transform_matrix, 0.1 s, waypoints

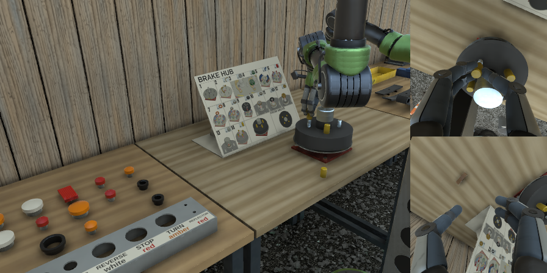R 457 -260 202, 0 0 -100, -80 60 0, 59, tips 0 -39 145, 12 38 146, -12 37 146. L 332 -7 145, -3 16 -99, 27 -95 -16, 5, tips 0 11 143, 12 -10 146, -12 -11 146. Base. Camera -415 961 618, 74 -52 -43, -59 -81 -5
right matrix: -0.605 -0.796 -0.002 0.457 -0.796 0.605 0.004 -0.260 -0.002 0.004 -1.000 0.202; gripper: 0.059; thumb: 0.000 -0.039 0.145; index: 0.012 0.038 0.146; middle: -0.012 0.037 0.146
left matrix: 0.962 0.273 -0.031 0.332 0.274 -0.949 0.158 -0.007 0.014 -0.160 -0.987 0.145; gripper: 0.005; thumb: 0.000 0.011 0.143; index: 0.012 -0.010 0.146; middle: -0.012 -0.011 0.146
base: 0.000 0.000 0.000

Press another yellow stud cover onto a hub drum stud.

right matrix: -0.600 -0.800 0.000 0.457 -0.800 0.600 0.005 -0.260 -0.004 0.003 -1.000 0.202; gripper: 0.060; index: 0.012 0.038 0.147; middle: -0.012 0.038 0.146
left matrix: 0.962 0.272 -0.033 0.331 0.274 -0.949 0.155 -0.007 0.011 -0.158 -0.987 0.132; gripper: 0.000; thumb: 0.000 -0.016 0.128; index: 0.012 0.017 0.130; middle: -0.012 0.015 0.132
